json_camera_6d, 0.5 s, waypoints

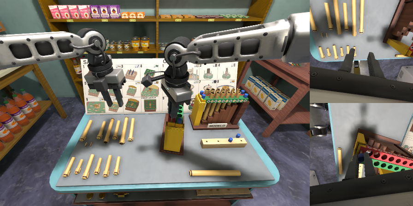R 62 33 464, 1 77 64, -33 -60 73, 14. L -144 0 481, 12 78 61, 98 1 -21, 32. Base. Head 0 39. Camera 552, 0 -78 -63
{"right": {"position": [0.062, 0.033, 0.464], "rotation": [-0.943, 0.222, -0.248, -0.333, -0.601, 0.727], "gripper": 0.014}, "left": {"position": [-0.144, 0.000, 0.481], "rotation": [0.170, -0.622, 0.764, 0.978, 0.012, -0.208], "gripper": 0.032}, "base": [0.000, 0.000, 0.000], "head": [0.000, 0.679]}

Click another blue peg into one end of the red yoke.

{"right": {"position": [0.062, 0.049, 0.476], "rotation": [-0.943, 0.222, -0.248, -0.333, -0.600, 0.727], "gripper": 0.000}, "left": {"position": [-0.144, 0.000, 0.481], "rotation": [0.170, -0.623, 0.764, 0.978, 0.012, -0.208], "gripper": 0.032}, "base": [0.000, 0.000, 0.000], "head": [0.000, 0.678]}
